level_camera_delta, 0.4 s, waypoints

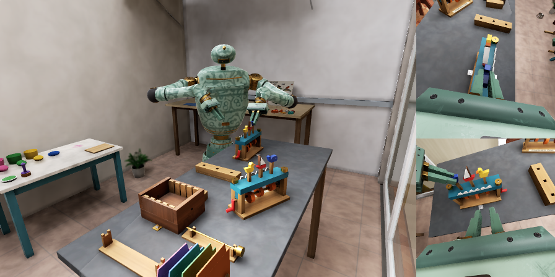R 61 301 1308, 59 70 -40, -56 0 -83, 19. L 241 332 1299, -38 69 -61, -83 4 56, 11. Base. Camera 503, -1 31 95, 100 4 0

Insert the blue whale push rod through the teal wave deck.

R500500500 L502500499502500504489 B500500500
